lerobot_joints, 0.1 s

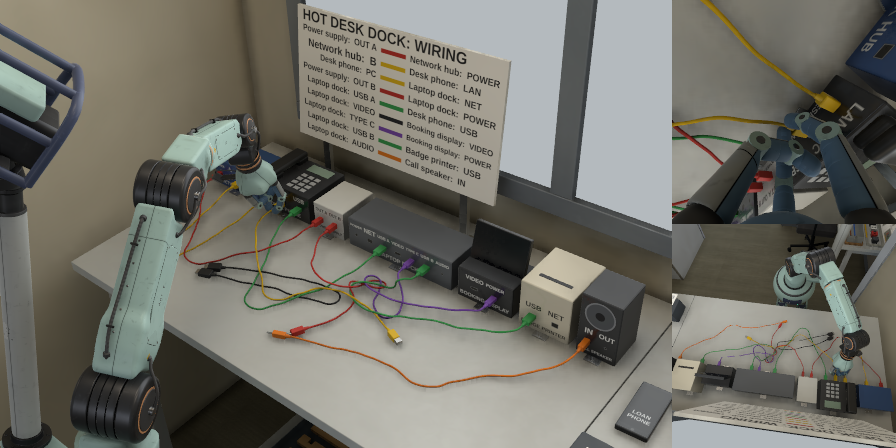R joints -27 29 67 -15 57 32, 613 255 44, 28 1 -96, 96 0 28, 17, tips 0 29 102, 8 4 147, -10 6 147. Torso joints 41. Base. Camera -506 -1006 1179, 59 56 -58, 65 -76 -7
{"j1.pos": -26.9, "j2.pos": 28.5, "j3.pos": 67.4, "j4.pos": -15.2, "j5.pos": 57.4, "j6.pos": 31.8, "grip.pos": 12, "thumb_x.pos": 0.0, "thumb_y.pos": 28.6, "thumb_z.pos": 102.1, "index_x.pos": 7.9, "index_y.pos": 4.5, "index_z.pos": 147.4, "middle_x.pos": -10.0, "middle_y.pos": 5.7, "middle_z.pos": 147.2, "t1.pos": 41.3, "forward.pos": 0.0, "left.pos": 0.0, "turn_left.pos": 0.0}

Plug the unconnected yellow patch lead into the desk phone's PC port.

{"j1.pos": -26.8, "j2.pos": 28.9, "j3.pos": 66.7, "j4.pos": -15.1, "j5.pos": 57.7, "j6.pos": 31.6, "grip.pos": 11, "thumb_x.pos": 0.0, "thumb_y.pos": 28.8, "thumb_z.pos": 102.7, "index_x.pos": 7.3, "index_y.pos": 3.5, "index_z.pos": 146.5, "middle_x.pos": -8.5, "middle_y.pos": 5.2, "middle_z.pos": 146.5, "t1.pos": 41.3, "forward.pos": 0.0, "left.pos": -0.1, "turn_left.pos": 0.0}
